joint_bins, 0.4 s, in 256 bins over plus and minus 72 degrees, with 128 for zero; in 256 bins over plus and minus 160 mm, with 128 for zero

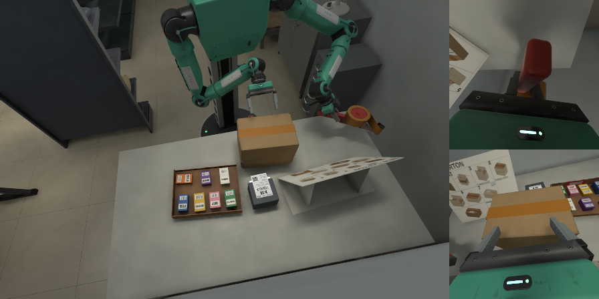R joints 7 -3 -61 124 -50 -100 -131, 431 32 244, 83 -14 -54, -17 -99 0, 110. L joints 31 58 -61 114 12 -89 106, 533 417 114, 46 50 -73, -77 64 -4, 22. Torso joints 731. Base. Camera 1055 -326 1066, -50 11 -86, 33 94 -7

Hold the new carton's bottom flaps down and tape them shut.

128 128 128 128 128 128 128 255 121 119 124 117 122 126 140 0 128 128 128 128
